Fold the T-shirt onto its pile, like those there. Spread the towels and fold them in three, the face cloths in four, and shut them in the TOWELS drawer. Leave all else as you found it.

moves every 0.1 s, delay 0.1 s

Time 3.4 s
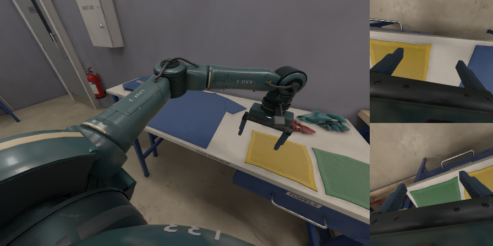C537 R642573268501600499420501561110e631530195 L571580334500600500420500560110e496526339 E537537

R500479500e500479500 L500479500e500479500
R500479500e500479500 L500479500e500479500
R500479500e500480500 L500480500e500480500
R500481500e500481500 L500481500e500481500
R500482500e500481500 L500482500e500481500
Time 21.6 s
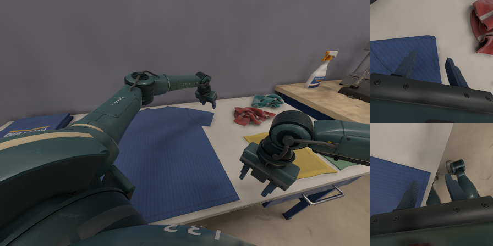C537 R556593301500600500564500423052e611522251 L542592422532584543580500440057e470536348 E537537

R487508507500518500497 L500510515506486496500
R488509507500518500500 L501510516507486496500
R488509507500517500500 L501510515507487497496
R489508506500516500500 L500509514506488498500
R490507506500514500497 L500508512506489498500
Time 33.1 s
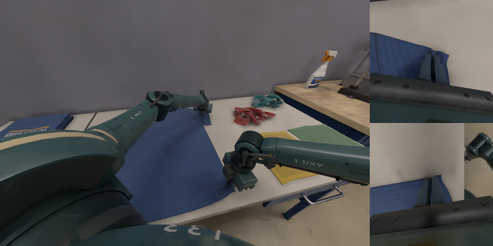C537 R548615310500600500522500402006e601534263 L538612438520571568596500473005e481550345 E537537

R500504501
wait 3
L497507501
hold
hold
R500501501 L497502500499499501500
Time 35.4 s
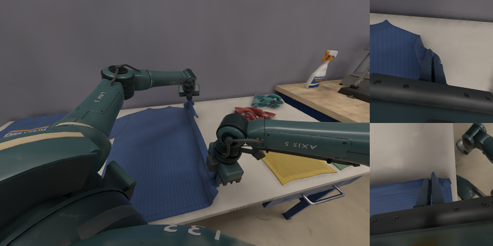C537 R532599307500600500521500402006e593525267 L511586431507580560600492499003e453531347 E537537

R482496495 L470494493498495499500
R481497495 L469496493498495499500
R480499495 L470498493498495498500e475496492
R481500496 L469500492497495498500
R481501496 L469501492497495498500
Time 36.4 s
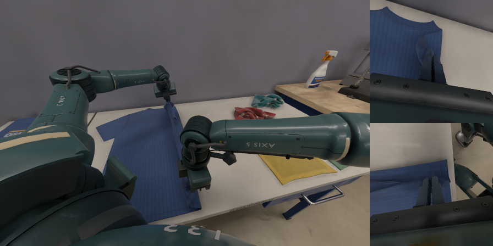C537 R511598302500600500521500402006e578524273 L478585423502584554598486517003e426532338 E537537

R483508496 L472513493498494498500
R483509496 L473516493498494498500
R484511496 L474519494497494497500
R486512497 L476521494497494497500
R488513497 L480523495498493497500
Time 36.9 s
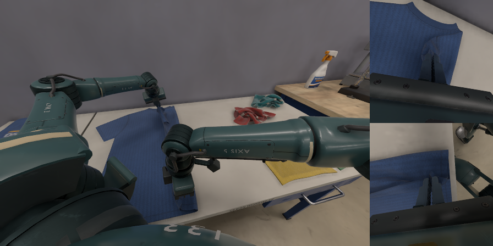C537 R502602299500600500521500402006e570526276 L463592419500586551594483529003e417536333 E537537

R490514497e493526505 L484526495498493497500
R493515498e500538504 L488526497498493497500
R495515499e501538502 L491524498499494497500e500503500
R497511500e500526500 L495519499499496498500e501501500
R498508500e499515500 L498513499499497498500
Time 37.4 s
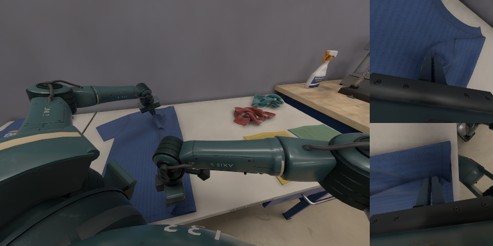C537 R497610298500600500521500402006e568540278 L455606417499588548589479540003e414538331 E537537

Re499508500 L500508499
hold
hold
hold
hold
R501496499 L502495501501500500500
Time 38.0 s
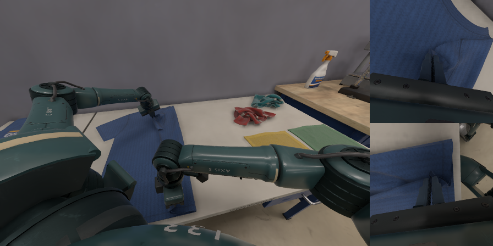C537 R496611298500600500521500402006e568544278 L454609417499588547588478543003e415539331 E537537

R502491499 L504489501
R504485500 L508482502502502500500
R505481500 L511479502502503500500
R508478501 L514476503502503501500
R512478501 L517473504502504501500
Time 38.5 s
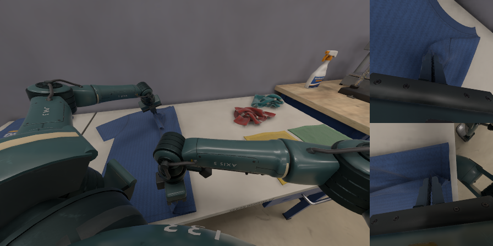C537 R498604298500600500521500402006e570541277 L458601418500587550589477539003e414538331 E537537

R514479502 L520473504502504501500
R516481502 L521475505502504501500
R519483503 L522476506502504501500
R522484504 L523478506502505500500
R525487505 L525479506502505500500e514488508
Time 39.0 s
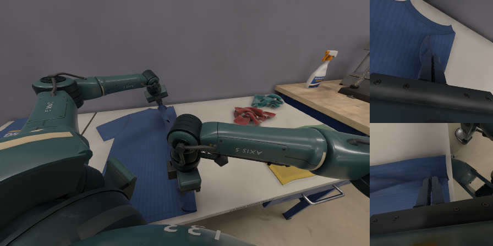C537 R507594299500600500521500402006e577535275 L469587420503585553592477531003e418535334 E537537

R528489506 L525481507502504501500e516490509
R530493506 L524484507502503501500e517492509
R531498506 L523490505
R531503506 L521492505
R528506505500500499500 L518494504500501500500
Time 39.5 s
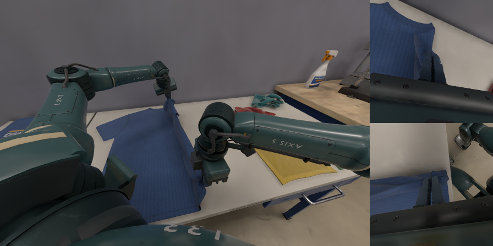C537 R523590302500600500521500402006e589533270 L482579424505583555594477526003e427530338 E537537

R516504502500500497500 L506497501
R501500499501499495500 L492499498
R487497497501500494500 L478501496
R479496495501500494500 L472503494500500499500
R479498495501500494500 L470508494499498498500
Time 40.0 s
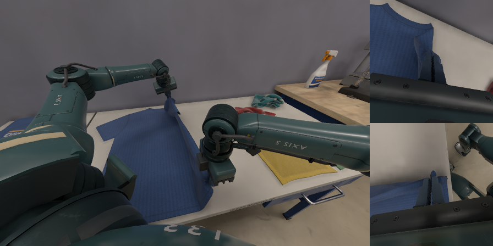C537 R525590302507600501521499402006e590532269 L479578423505584555594478525003e427530338 E537537

R482502496501500495500 L472513493498497497500
R485505497501500497500 L475519493497496496500
R487506497501500497500 L477522494497495496500
R488507497501500497500 L478524495498495495500
R488509497501500498500 L480524495499496495500
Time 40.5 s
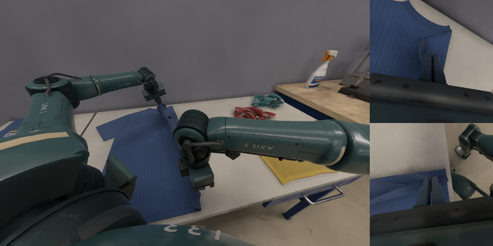C537 R516592301515599503522499402006e579530274 L465587420507585552591473532003e416535332 E537537

R486511497500500498500 L482526495500497495500
R486514497500500497500 L485527496501498496500
R487516497501500497500 L487526497502499496500
R489516497 L490522498503500496500
R492514497500500499500 L493518498502501497500
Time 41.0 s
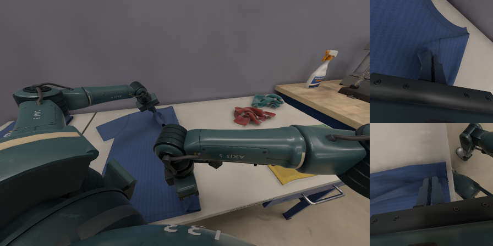C537 R509599299520598504522500402006e571532277 L457601418512583554587465535003e410539327 E537537

R494510499500500499500e494511502 L495513499501501498500
R497505500 L498507500501500498500
L500502500501500499500
R500500499
hold
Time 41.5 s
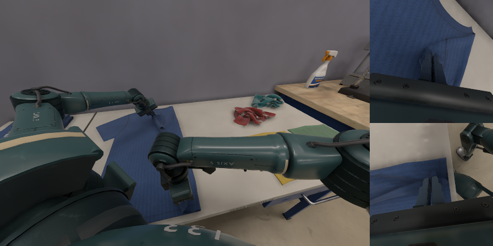C537 R507603299521598504521500402006e567536278 L455606417515582555586461534003e408540326 E537537

R500500500
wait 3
R501501500 L501501501
R503503501 L503502501
R504505501500500499500 L505503501
R505506501 L506503502
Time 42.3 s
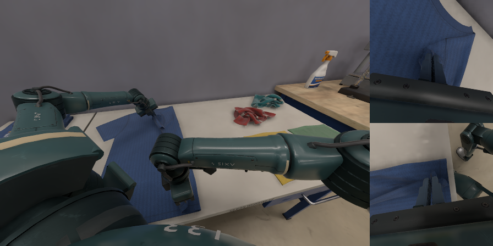C537 R508604299521598504522500402006e568536278 L456606417515582555586461534003e409540326 E537537

R506506501501500499500 L507504502
R507507501501500499500 L507505502
R507507502 L507504502
R506506502500500499500 L507504501
R505504501 L505503501
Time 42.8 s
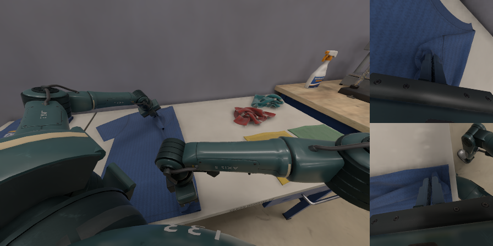C537 R511607300522597505522500402006e569537277 L460608419515582555586461534003e411540329 E537537

R503503501500500499500 L504502501
R502502500
L501501500
hold
hold
L500500500499501500500
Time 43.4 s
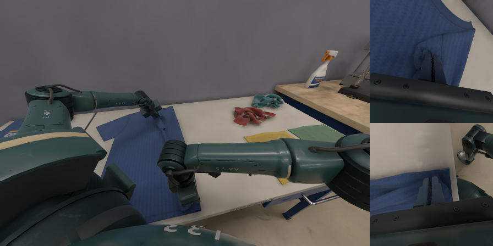C537 R512609300523597505522500402006e570538277 L461609419515582555586461534003e413540330 E537537

hold
L500500500500500500500
hold
R500498500 L501498500
R500496500 L504493501
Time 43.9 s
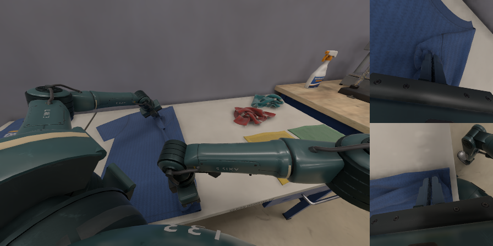C537 R512609300523597505522500402006e570538277 L461609419515582555586462533003e413540330 E537537

R500493500 L507486502500501501500
R501490500 L510480502499502503500e506493504
R502488501500500501500 L514476503499502503500e509491506
R502487501500500502500 L517474504500502503500
R503487501500500503500 L519474505500503504500
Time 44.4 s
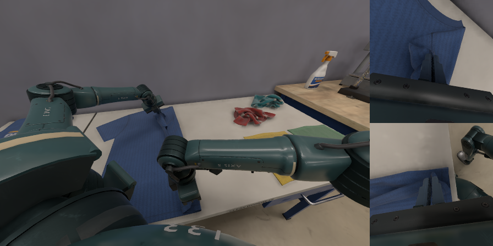C537 R513605300523597505522500402006e571536277 L465602420514583554588465532003e415538331 E537537

R504488501499500503500 L522475505500504505500
R505491501499500503500 L525479506500504505500
R506494501499500504500 L528483507500504506500
R508495502499500505500 L530487506500504506500
R512497503498500507500 L531489507501504506500
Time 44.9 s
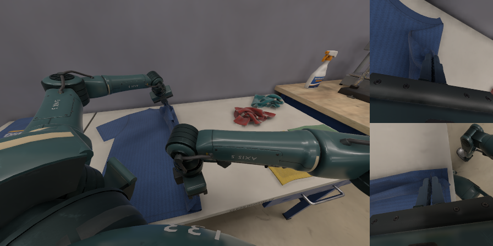C537 R515599300517598504522500402006e577534275 L478589423510584553593473526003e424533337 E537537

R516498503498500508500 L531491507501505506500
R518498504499500508500 L532493507502505506500e531489511
R519498505499500507500 L532495507502505507500e533491510
R521499505498500506500 L532496507502505507500
R521501505 L532500507502505507500
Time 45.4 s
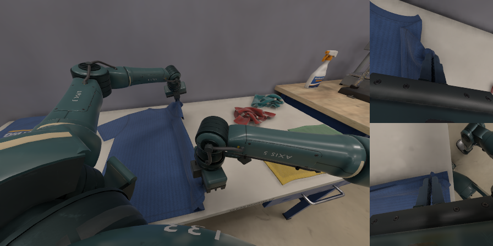C537 R523597302504600501522501402006e590536270 L495584426504584554597484517003e440528344 E537537

R522505505500500501500 L532504507503505507500
R522509505 L531509507504505506500
R522512504 L530513506505505506500
R519512504 L523513505504504505500
R513509503 L513510503502503503500
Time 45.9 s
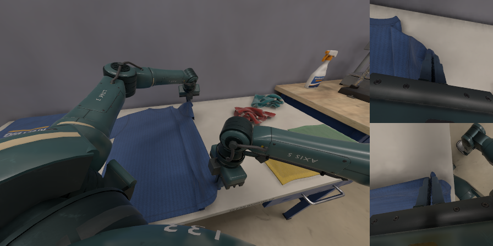C537 R535600305500600500522500402006e598539265 L512587430499581558600495508003e458530347 E537537

R502503501 L497503500500500500500
R491497498 L481495496498497497500
R483493496 L471490494497496494500
R481493495 L468491493496495493500
R482495496 L468494493496495493500
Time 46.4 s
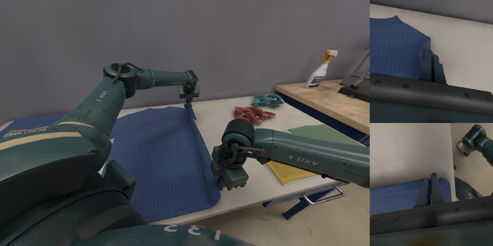C537 R535601305501600500522500402006e598539265 L508588429500581558599494509003e454530347 E537537

R483497496500500499500 L468498493497495493500
R483498496501500497500 L467500493498495493500
R484499496501500495500 L467502493498495493500
R485500496501500494500 L468503493498495493500e469503489
R485500497501500493500 L468504493498495493500e470502487
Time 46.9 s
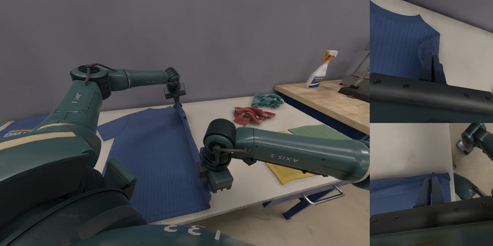C537 R525600303505600501522500402006e591537270 L491587425506584554596481519003e436531342 E537537

R484500497502500494500 L467506493499495494500
R484501496501500494500 L468508493499495494500
R485502496501500495500 L470512493498496495500
R486505497501500496500 L473517493498496495500
R487507497501500497500 L475522494499496496500
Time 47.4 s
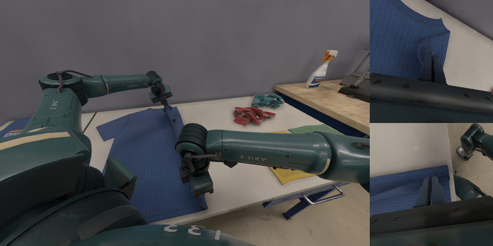C537 R517600301516599504522500402006e579535275 L474590422511584553592471528003e421534335 E537537

R487508497501500497500 L477525495499496496500
R489510497500500497500 L481525496500497496500
R491512498500500498500 L485524497501498496500
R493512499 L490521497502499497500
R495511499 L494516498502499498500
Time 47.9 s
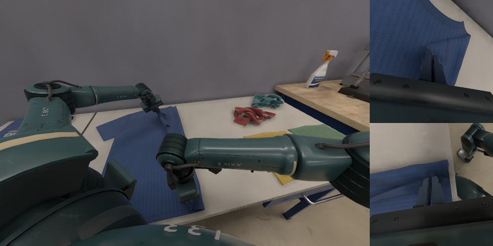C537 R511605299521598505522500402006e570537277 L462603419514584553587464533003e413539330 E537537

R498507499500500499500 L497511499
hold
R500500500
R500500500
hold
hold
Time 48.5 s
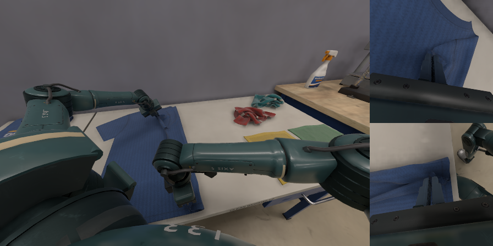C537 R509608299522597505522500402006e568538278 L461608418515583554587462533003e412540329 E537537

R500500500500500500505 L500500500500500499510
R500500500500500500511 L499500500500500500513
R500500499500500501500
R499500499500500501513 L499500500500499501517
R499499500500500502500 L498500500499498501500
R496499500499500504509 L494500499498498502514
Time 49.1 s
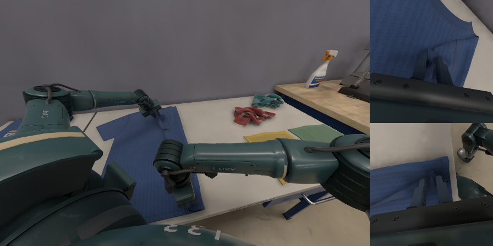C537 R509608299522598505522500402025e568538278 L460608418514583555586463534025e412540329 E537537

R488497499498500509500 L481498496497497505500
R481494500497500513504 L470496491495496508503
R483488503498500512500 L469489486493495510500
R491482506498500509503 L475481482492495511500
R503475508499499505500 L486471478491496511500
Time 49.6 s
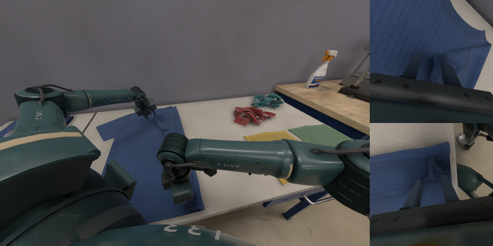C537 R503605299506600502522500402038e571541277 L450606415502587548587475542042e409540327 E537537

R513470510499498503500 L495463474490498510500
R520469510 L501461471490499508500
R525471511500498501504 L503464468491500506503
R532476510500497500500 L506474465492503504500
R540481509500497500500 L510482461493505501500
